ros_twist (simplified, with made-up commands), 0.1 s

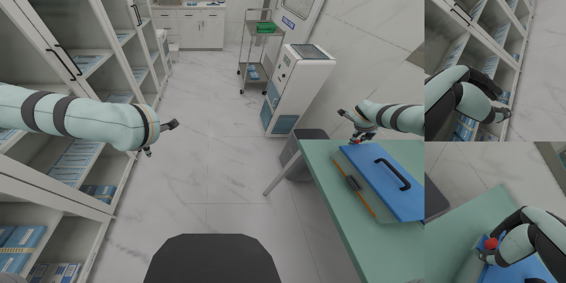R 531 -637 93, -6 -9 -99, 11 -99 9, 14, tips 13 20 104, 13 57 105, 6 37 62. L 387 204 227, 0 0 -100, -64 -76 0, 24, tips 12 -21 105, 18 -57 105, 4 -57 105. Base. Head 0 44. Camera 142 -1 580, 62 0 -78, 0 -100 0

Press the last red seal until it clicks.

right_twist: {linear: {x: -0.001, y: 0.000, z: 0.022}, angular: {x: 0.00, y: 0.00, z: 0.00}}
right_gripper: {position: 0.013}
right_thumb: {thumb_x: 0.000, thumb_y: 0.000, thumb_z: 0.000}
right_index: {index_x: 0.000, index_y: 0.000, index_z: 0.000}
right_middle: {middle_x: 0.000, middle_y: 0.000, middle_z: 0.000}
left_twist: {linear: {x: 0.000, y: 0.000, z: 0.000}, angular: {x: 0.00, y: 0.00, z: 0.00}}
left_gripper: {position: 0.023}
left_thumb: {thumb_x: 0.000, thumb_y: 0.000, thumb_z: 0.000}
left_index: {index_x: 0.000, index_y: 0.000, index_z: 0.000}
left_middle: {middle_x: 0.000, middle_y: 0.000, middle_z: 0.000}
cmd_vel: {linear: {x: 0.000, y: 0.000}, angular: {z: 0.00}}
head: {pan: 0.00, tilt: 0.00}
